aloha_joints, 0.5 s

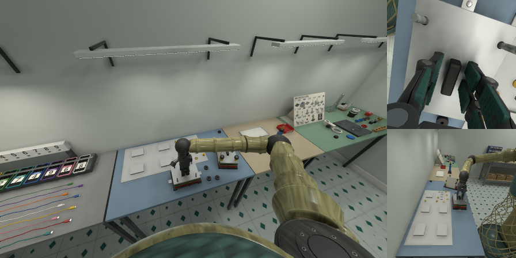R joints 64 46 97 119 68 87 -17, 601 -125 87, 0 1 -100, 100 -2 0, 34. Torso joints 720. Base. Camera 131 -28 829, 73 -25 -64, -32 -95 0
[1.112, 0.804, 1.689, 2.070, 1.192, 1.525, -0.292, 0.31, 0.720, 0.000, 0.000, 0.000]

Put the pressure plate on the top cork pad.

[1.139, 0.804, 1.691, 2.081, 1.218, 1.551, -0.284, 0.27, 0.720, 0.000, 0.000, 0.000]
